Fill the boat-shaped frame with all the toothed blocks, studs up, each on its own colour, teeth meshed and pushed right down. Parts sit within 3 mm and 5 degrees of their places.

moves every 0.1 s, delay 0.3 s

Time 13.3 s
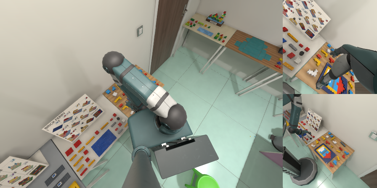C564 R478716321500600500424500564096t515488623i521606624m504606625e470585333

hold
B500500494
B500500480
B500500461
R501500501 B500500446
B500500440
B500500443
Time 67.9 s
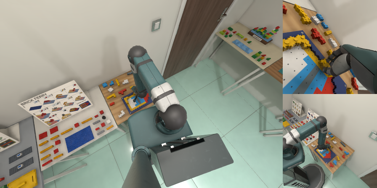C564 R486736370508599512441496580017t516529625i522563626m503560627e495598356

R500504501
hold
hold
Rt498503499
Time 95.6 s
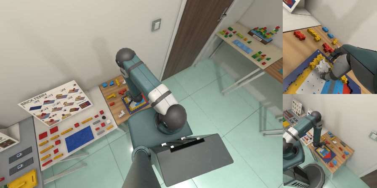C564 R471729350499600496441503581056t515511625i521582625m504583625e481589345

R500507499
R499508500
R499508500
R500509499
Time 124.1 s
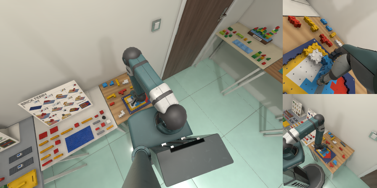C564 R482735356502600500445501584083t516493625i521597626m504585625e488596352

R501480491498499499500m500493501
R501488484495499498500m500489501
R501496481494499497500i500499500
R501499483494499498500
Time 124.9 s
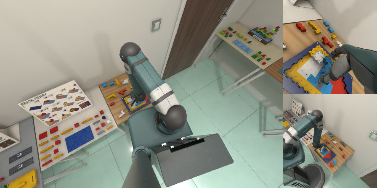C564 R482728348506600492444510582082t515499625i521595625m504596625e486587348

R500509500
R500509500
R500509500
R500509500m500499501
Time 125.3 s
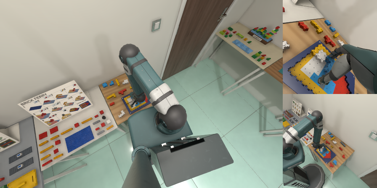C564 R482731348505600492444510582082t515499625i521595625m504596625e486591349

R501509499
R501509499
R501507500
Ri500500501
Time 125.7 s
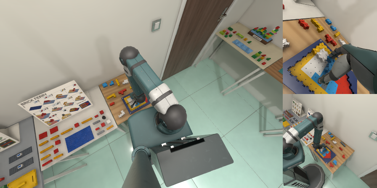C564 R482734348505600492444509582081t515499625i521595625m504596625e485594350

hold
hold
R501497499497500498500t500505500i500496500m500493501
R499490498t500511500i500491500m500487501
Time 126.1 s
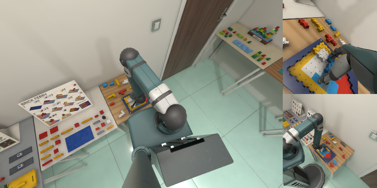C564 R482735348504600494444507582080t515499625i521594626m504594625e485595350

R492490491498499501500i500491499m500488500
R484495481499498504500t500509499i500506499m500495499
R472499469498496506500t500503500m500497500
R462501460498495509500t500503500m500499500
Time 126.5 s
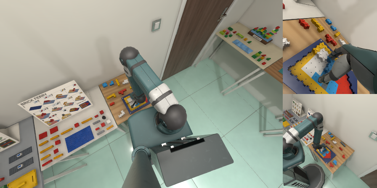C564 R481732347505600492443509582067t515505625i521589626m504586626e484592348

R456501453497494511500i500492500m500498500
R456501452496494512500i500494500
R465501460496495510500i500488500
R475501472497496508500t500504500i500499501m500499500
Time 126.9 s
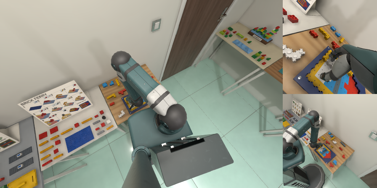C564 R469732333495599490438505578062t515511625i521596625m504582625e469595335

R487501485t500512499i500495501m500496500
R495500494t500501500i500499500m500499500
Rt500505499i500493499m500498499
Rt500493500i500497499m500503500
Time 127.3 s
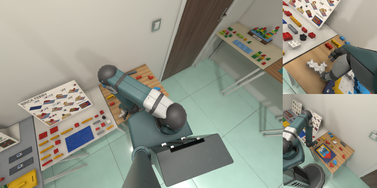C564 R455732319484597485432500574055t515514625i521587626m504581625e460599324

hold
hold
hold
hold
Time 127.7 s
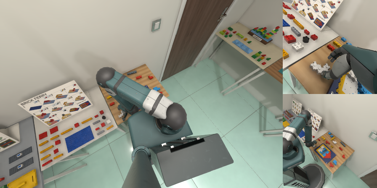C564 R454732318483597484432500573049t515516624i521581625m504580625e460599323

R500508500
R500516500
R500518500
R500515500
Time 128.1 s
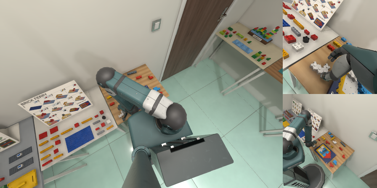C564 R454733319483597484432500573054t515512624i521582625m504581625e460600323

R501509500
hold
R500501501
hold
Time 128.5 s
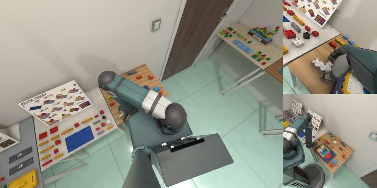C564 R455739318483597484432500573054t515512624i521582625m504581625e459606323

R500500500t500505500i500495500m500495500
hold
Rt500505500i500495500
Rt500504500i500498500m500499500
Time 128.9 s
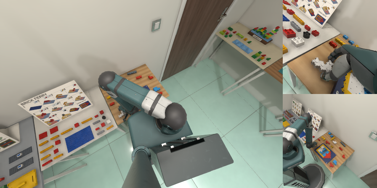C564 R454740319483597484432500573053t515513624i521581625m504581625e459606323

Rt500501500i500499500m500499500
Rt500503500i500498500m500498500
R500500500501499500500i500497500
R500500499505493497500t500503500
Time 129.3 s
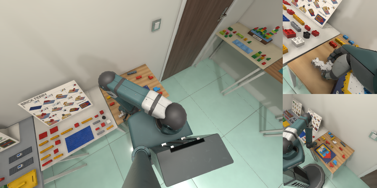C564 R454740318483597484432500573043t515518624i521576625m504577625e459606323

R499499499509486494500m500498500
R498499498511481492500
R498499497512480493500t500501500
R499499498508487496500
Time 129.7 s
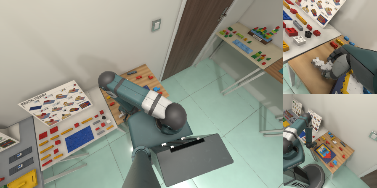C564 R455740319488599489425498566041t516519624i521575625m504575625e459605323

Ri500499500m500499500
R500500500
R500500500500500500500
Rt500501500
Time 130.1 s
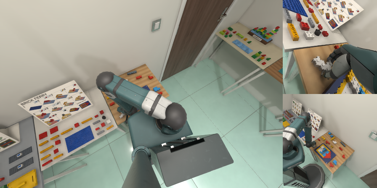C564 R454739318496600499414497550041t516518625i521575625m504575625e458604321

Rt500501500i500499500m500499500
Rt500499500i500501500m500501500
Rt500497500i500504500m500504500
Rt500497500
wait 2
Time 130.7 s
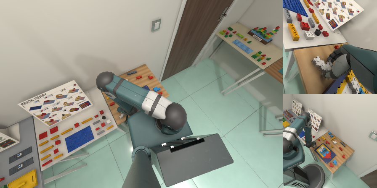C564 R454739318496600499414497550043t515517625i521576625m504576626e458604321

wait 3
Rt500504500i500494500m500493500
hold
Rm500493500
Rt500503500m500493499
Rt501505500i500497500m500493499
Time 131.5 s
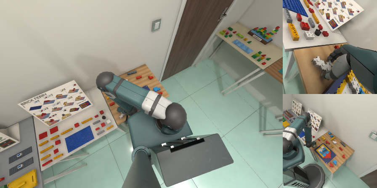C564 R454739318496600499414497550043t515517625i521576625m504575626e458604321

Rt501508499
Rt501510498i499497500
Rt500511498
Rt500512498i499498499
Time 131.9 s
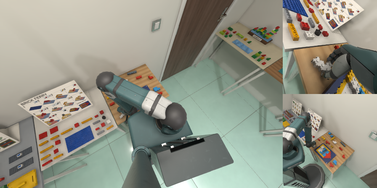C564 R454739318496600499414497550039t516517625i521572626m504571626e458604321

Rt500513498
hold
hold
R501492501
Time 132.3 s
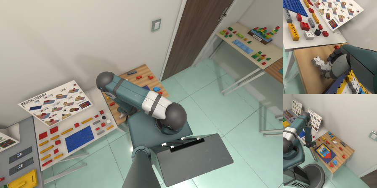C564 R454739318496600499414497550038t517519624i521573625m503572626e458604321

R503483504500501500500
R511476514500505500500
R520474526500510500500
R529480539500515499500
R536489547501518499500
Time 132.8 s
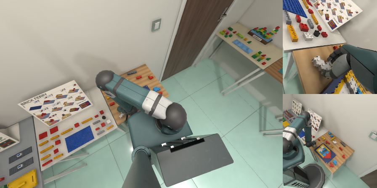C564 R455735320496600500414497552038t517520624i521574625m503572627e460598323

R537498549501519499500
R536504546501518499500
R529507537501514499500
R521507527501509499500
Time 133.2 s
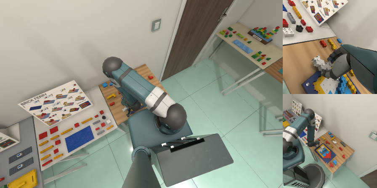C564 R468728336497600501428497569038t517520624i521574625m503572627e474592340

R512504514501505499500
hold
hold
hold
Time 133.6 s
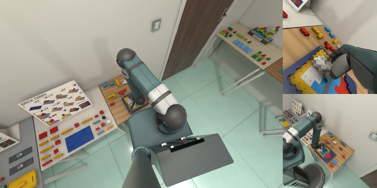C564 R478730349498600502441497581038t517520624i521574625m503572627e484594348

R500500501
hold
R500500500
hold
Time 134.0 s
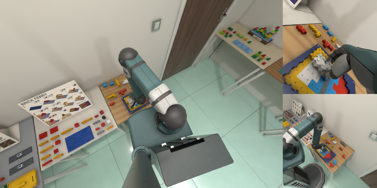C564 R479730350498600502442497581038t517520624i521574625m503572627e484594349

hold
R500505500
R500508500
R500507500
R500504500501500500500
hold
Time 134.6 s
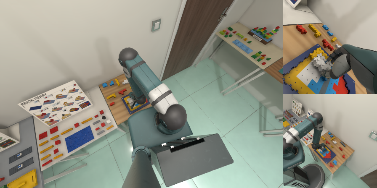C564 R479732350498600502442497581038t517520624i521574625m503572627e484596349

R500501500
R500501500500500500500
R499501500
R500502499
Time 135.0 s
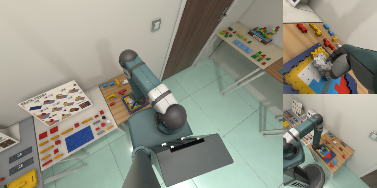C564 R479733350498600503442497581038t517520624i521574625m503572626e484597349

hold
R501502499
R501502500
R501504500
R500505500
R500505500
R500506500
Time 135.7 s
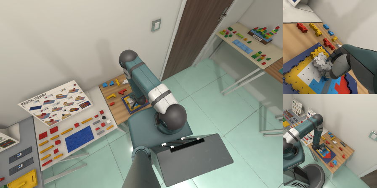C564 R479733350498600503442496581038t517520624i521574625m503572626e484598349

Rt497500500i501498500
Rt497499500
Rt496499501i501496501
Rt497503500
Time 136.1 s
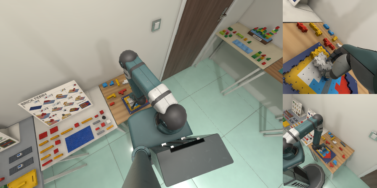C564 R479734350498600503442496581038t517520624i521574625m503572626e484599350

R500500499t497507499i500499500
R500496499t498510498i499501499
R500492499
R500493500
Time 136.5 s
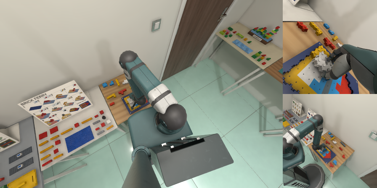C564 R479735350498600503442496581039t515516625i522571626m504570626e484599349

hold
Rt499503500
Rt499504500
Rt500506499i500498500
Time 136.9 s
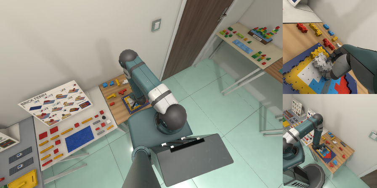C564 R479733350498600503442497581039t514518624i521573625m503572626e484597349

Rt500509499i501498501
Rt501511499
Rt501513498
hold
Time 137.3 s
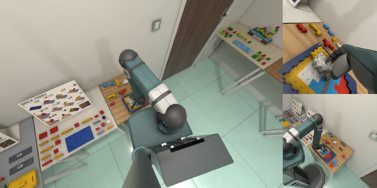C564 R479733350498600503442497581039t514517625i521572625m504571626e484597349

hold
R501500501498504502500
R501500501496508504500
R501501501497507504500
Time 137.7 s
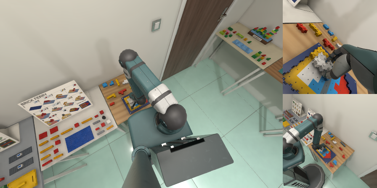C564 R479733350498600503442497581038t514520624i522573626m503573627e484597349

hold
R500501500
R500501500
R501501499500499500500
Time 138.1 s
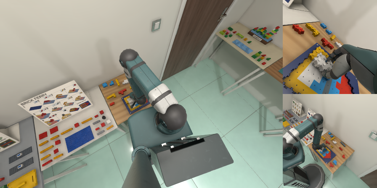C564 R479733350494600500449497586038t514520624i522573626m503573627e485597350

R501501499
R501501500500501500500
R501501502500502501500
R500501502500500500500
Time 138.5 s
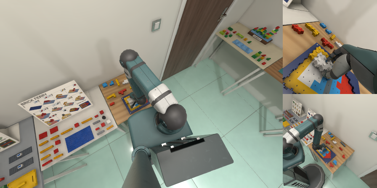C564 R479733350494600500448497586038t514520624i522573626m503573627e484598350

R498501501501498499500
R498501499
R499501498499500500500
R501501498499501501500
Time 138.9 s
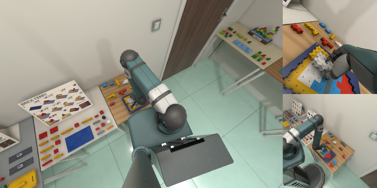C564 R479734351494600500449497586038t514520624i522573626m503573627e485598350

R502501499
R502501500500500500500
R501502501500499499500t499500500i498502499
R500502502500500500500i497504499
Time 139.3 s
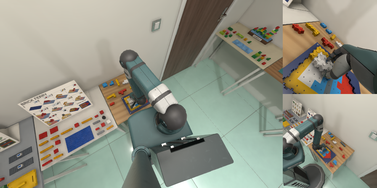C564 R479734350494600500449497586038t514520624i522573626m503573627e484599350

R499502501499502501500i497504499
R500501500499501501500t500504499i498501499
R500501500500499500500t501508499i501497500
Rt501511498
